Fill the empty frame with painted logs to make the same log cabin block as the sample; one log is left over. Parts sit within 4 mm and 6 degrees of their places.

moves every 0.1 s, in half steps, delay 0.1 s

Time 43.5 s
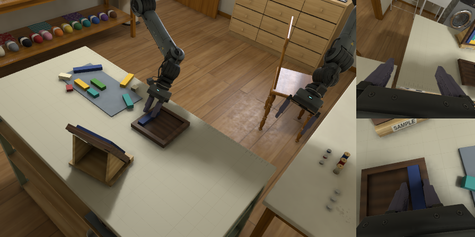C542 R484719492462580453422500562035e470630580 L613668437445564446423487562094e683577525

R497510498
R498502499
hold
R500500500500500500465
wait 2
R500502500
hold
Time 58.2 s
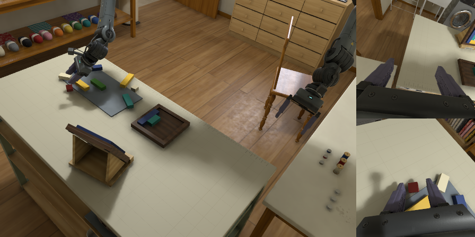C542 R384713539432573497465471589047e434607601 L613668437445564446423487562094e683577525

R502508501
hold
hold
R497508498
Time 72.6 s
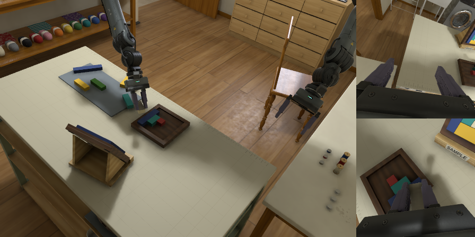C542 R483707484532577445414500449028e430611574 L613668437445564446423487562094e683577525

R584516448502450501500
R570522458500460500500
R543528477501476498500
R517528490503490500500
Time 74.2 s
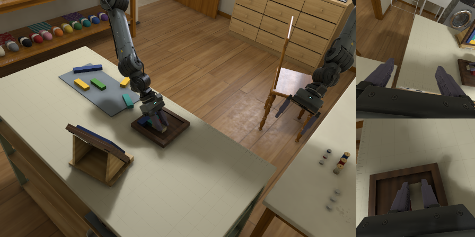C542 R502720474550577461438500422028e442618554 L613668437445564446423487562094e683577525

R499508504
R500504503500500500510
R499500502500500500508
R500500500
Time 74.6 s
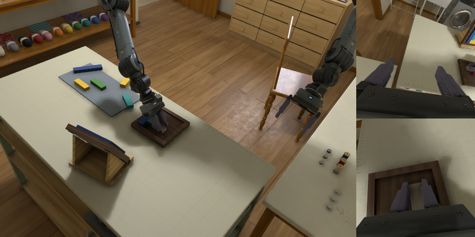C542 R502721475550577460438500422028e442618555 L613668437445564446423487562094e683577525

hold
hold
hold
hold
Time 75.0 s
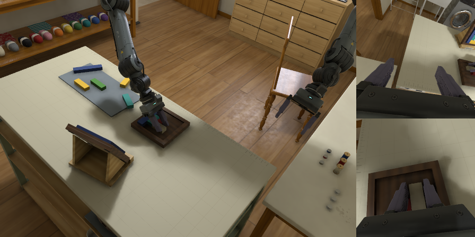C542 R502721475550577460438500422036e442618554 L613668437445564446423487562094e683577525

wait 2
R500486500
R498470503
R485450514500504500500
R471438528502510501511
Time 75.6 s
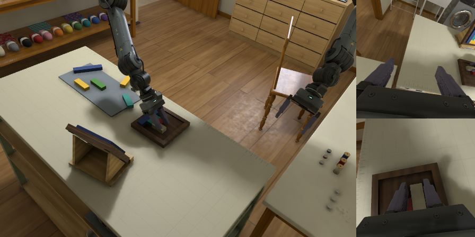C542 R500712477549577459436500423036e437616558 L613668437445564446423487562094e683577525

R446450552502520501500
R426472574502526501500e451462594
R414488588503530502500
R409498589503532502500
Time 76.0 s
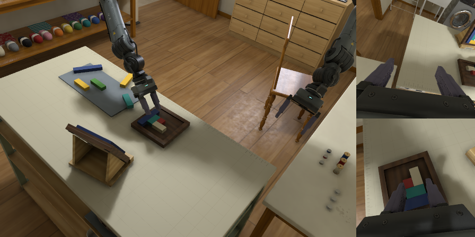C542 R485706490540579453424500435047e426607576 L613668437445564446423487562094e683577525

R412504586503532502500
R417508583502530501500
R428514571502526501500
R440522560502520501500
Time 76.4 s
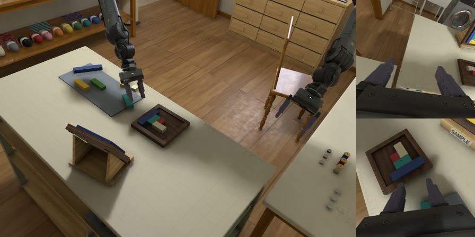C542 R467708508528580447411500454047e420597590 L613668437445564446423487562094e683577525

R462528537502512501500
R484528518502506501500
R498516503
hold
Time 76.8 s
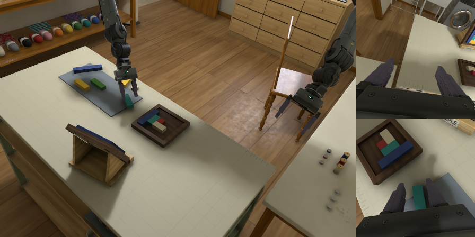C542 R462713513524581446409500459047e421598592 L613668437445564446423487562094e683577525

R497502500
hold
hold
R500508500
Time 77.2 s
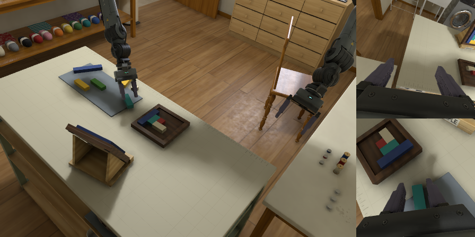C542 R461713513524581447409500459047e421598592 L613668437445564446423487562094e683577525

R500518500
R502530501
R500540500
R500534500
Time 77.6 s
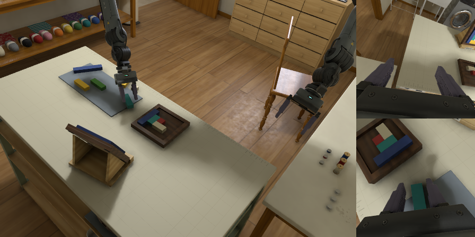C542 R461720513524581447409500459047e424602590 L613668437445564446423487562094e683577525

R500522500
R500510500
hold
hold
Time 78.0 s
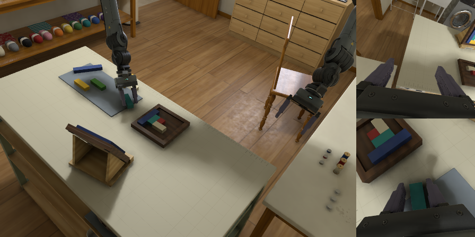C542 R461723513524581447409500459047e426604589 L613668437445564446423487562094e683577525

R499500502500500500460
R499502502500500500460
R500502500500500500460
hold
hold
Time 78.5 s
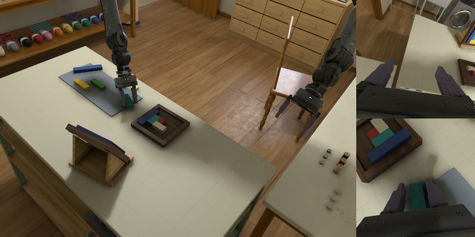C542 R461723513524581446409500459032e426604589 L613668437445564446423487562094e683577525

R500500500500500500468
hold
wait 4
R500486500
R501468498
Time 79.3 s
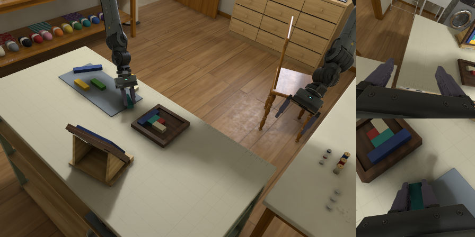C542 R462722513524581446409500459028e425603590 L613668437445564446423487562094e683577525

R513444492500496500500
R535430481500490500500
R566442462500482500500
R594464446498474499500
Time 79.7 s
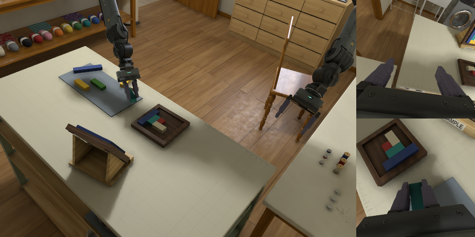C542 R469709509528581448412500452028e421598589 L612669437445564446423487562094e683577525

R613484437498470499500
R616496437500468500500
R612502439502468501500
R604506443503470500500
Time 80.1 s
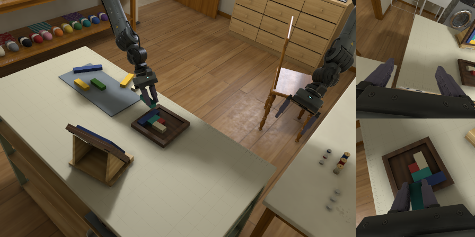C542 R495707495539581456426500433028e428609577 L613668437445564446423487562094e683577525

R591514449501474498500
R577522458500478500500
R548528476500486500500
R518528489500494500500
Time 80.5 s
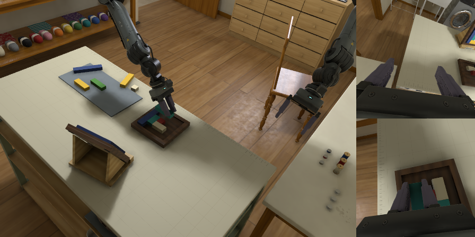C542 R511713487546581464438500422028e438617564 L613668437446564446423487562094e683577525

R503518500
Re506504505
hold
hold
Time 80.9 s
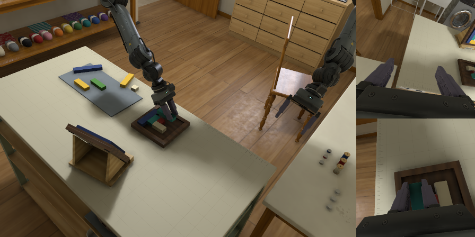C542 R512714487546581464438500421028e440618563 L613668437445564446423487562094e683577525

R498512499
R500524500
R503526500
R500522500502500501500
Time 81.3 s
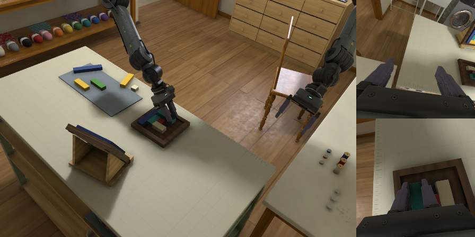C542 R512718487546581464438500421028e442619562 L613668437445564446423487562094e683577525

R494516501
R493510500
R496506499
R498504499500500500510
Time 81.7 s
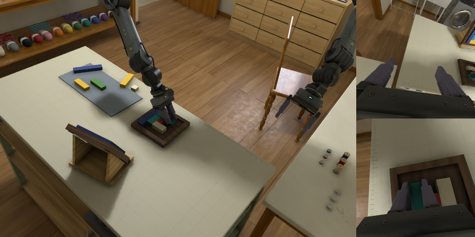C542 R511721486546581464438500421028e443620562 L613668437445564446423487562094e683577525

R499502502500500500508
hold
hold
hold
hold
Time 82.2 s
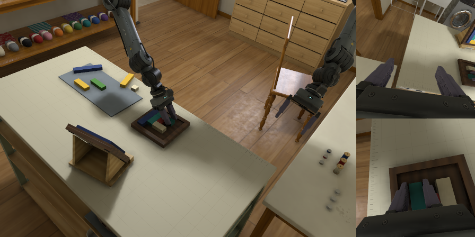C542 R511721487546581464438500421036e443620562 L613668437445564446423487562094e683577525

hold
hold
R500486500
R497470500
R483450510500506500500
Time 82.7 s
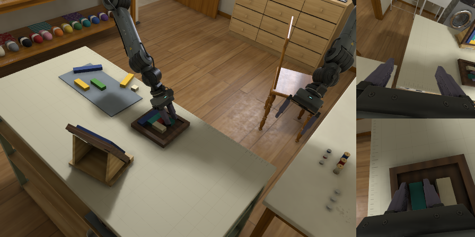C542 R511719487546581464438500421036e441619562 L613668437445564446423487562094e683577525

R469438521500516500511
R440450542500528500500
R416470557498540499500
R401486568498548499500
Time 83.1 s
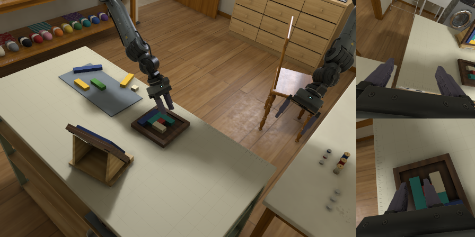C542 R501708493540581457427500432036e430611576 L613668437445564446423487562094e683577525

R393496572498550499500
R390500572498552499500e477454583
R390500575499552502500
R392500576499552502500
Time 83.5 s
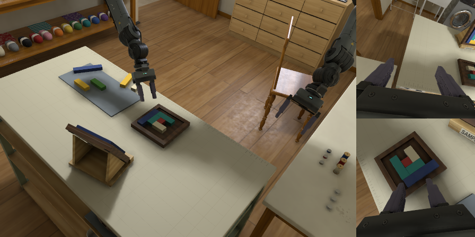C542 R474707510519581444405501469047e424601594 L613668437445564446423487562094e683577525

R389500574497552500500
R390502575497552500500
R391502578499552502500
R391502578499552502500
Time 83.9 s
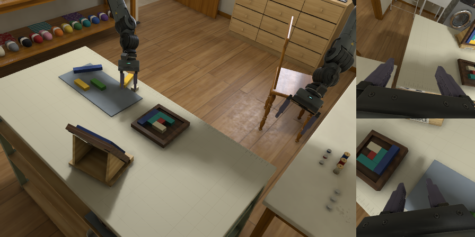C542 R453706524499580440400501503047e421591603 L613668437445564446423487562094e683577525

R391500578499552502500
R392500579499550502500
R391500581499550502500
R391502581499552502500
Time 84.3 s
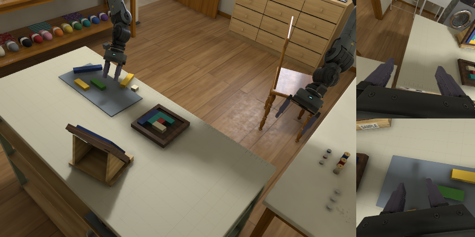C542 R429706541476580445409501541047e419585608 L613668437445564446423487562094e683577525

R394502580499552502500
R394500580500550503500
R396500581502550501500
R401502578500548500500
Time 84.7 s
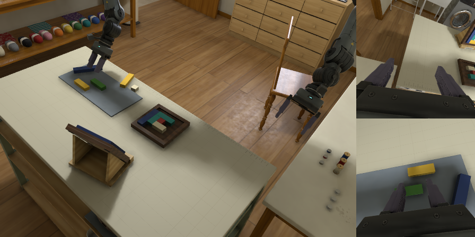C542 R404706559456579458431500573047e418580610 L613668437445564446423487562094e683577525

R407508573499546502500
R420514565500540503500
R436520554502532501500
R460526533500520500500
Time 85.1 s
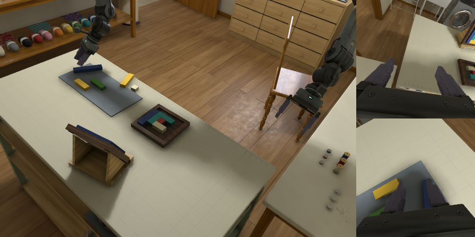C542 R385709574444578474458500591047e419580610 L613668437445564446423487562094e683577525

R483526512500510500500
R499516502
R500504500
hold
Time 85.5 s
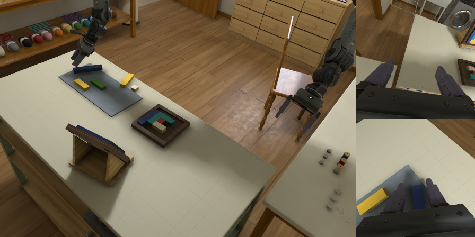C542 R381713577442578477464501593047e421584611 L613668437445564446423487562094e683577525

hold
R501508498
R500518497
R500532497
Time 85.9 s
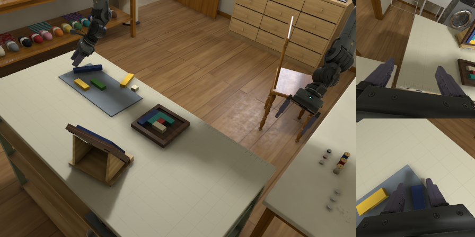C542 R381714576442578478464500593047e422586611 L613668437445564446423487562094e683577525

R500542497
R503536500
R503522500501498498500
R500510500
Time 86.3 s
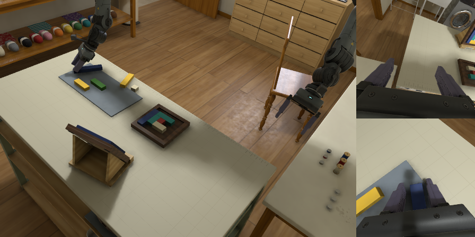C542 R381722576442579478464500593047e426593610 L613668437445564446423487562094e683577525

R498502499502500501500
hold
R501500498500500500460
R500500500500500500460
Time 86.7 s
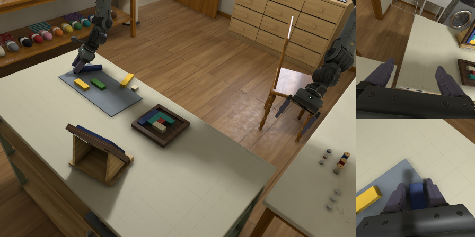C542 R381723576442579478464499593047e426594609 L613668437445564446423487562094e683577525

R500500500500500500460
R500500500500500500460
R500500500500500500471
hold
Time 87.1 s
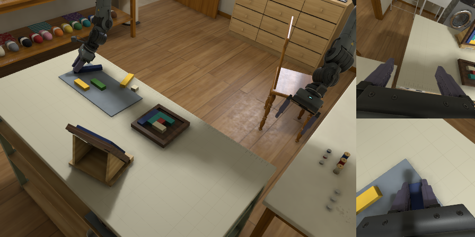C542 R381723576442579478464499593029e426594609 L613668437445564446423487562094e683577525

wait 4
R500486500
R502468497
R511442488500494500500
R530430477500484500500
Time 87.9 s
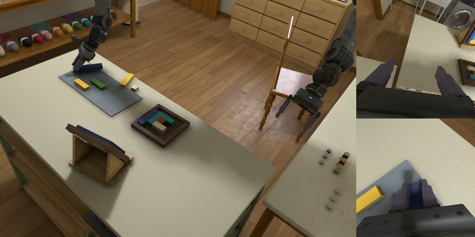C542 R382718575442579478463499593029e422586610 L613668437445564446423487562094e683577525

R559444455500472500500
R590466435500460500500
R608484424499454502500
R613494420499450502500
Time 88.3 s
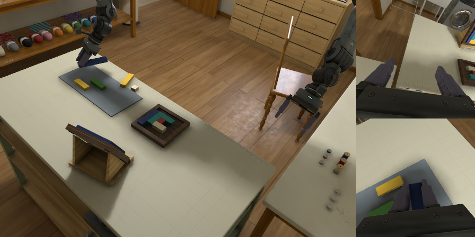C542 R397707565449579465442499581029e418580610 L613668437445564446423487562094e683577525

R616500420497448500500
R614500419497448500500
R616500420498450499500
R616500423498450499500
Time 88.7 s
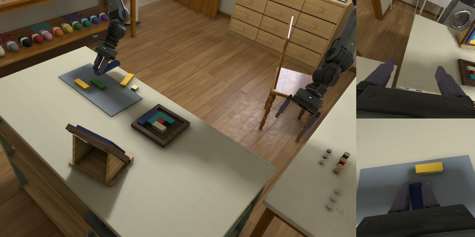C542 R423706547465578447416499554029e421587609 L613668437445564446423487562094e683577525

R616500423498448499500
R618500424498448499500
R618500424498450499500
R618500424498450499500
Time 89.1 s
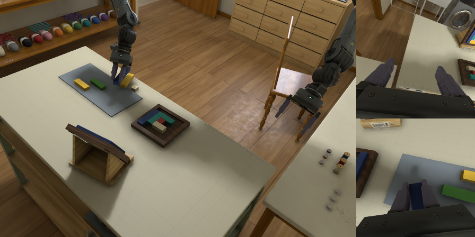C542 R452706529491577437401499513029e424594605 L613668437445564446423487562094e683577525

R617500425500450500500
R618500427500448500500
R618500427500448497500
R617500428500450497500
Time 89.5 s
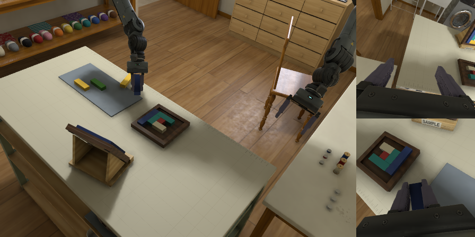C542 R476706515513577437402499479029e427603597 L613668437445564446423487562094e683577525

R616498430500450500500
R615500431501450498500
R611502433501452498500
R603504437501454498500
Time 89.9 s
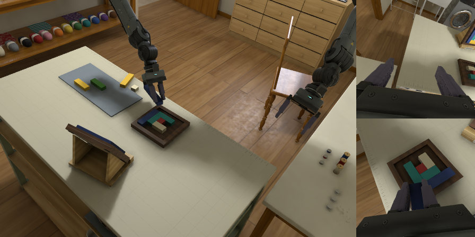C542 R502706500536576446417499444029e433613581 L613668437445564446423487562094e683577525

R591510446501458498500
R575516454500466500500
R548524473500478500500
R521526489
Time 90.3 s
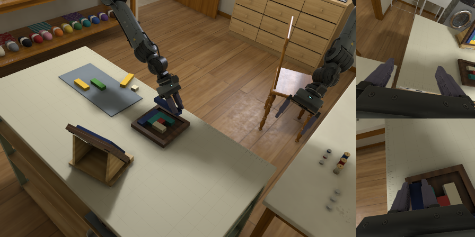C542 R521709489550576458436499423029e441620566 L613668437445564446423487562094e683577525

R504516498500498500500
R501504498
hold
hold
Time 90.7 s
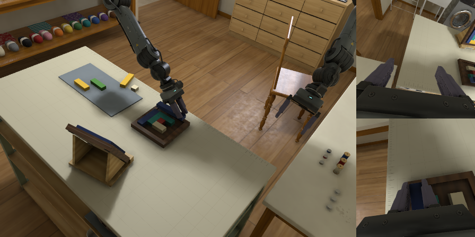C542 R522712488551576459438500421029e442620564 L613668437445564446423487562094e683577525

R499506502
R499514502
R502516501501498498500
R500514500
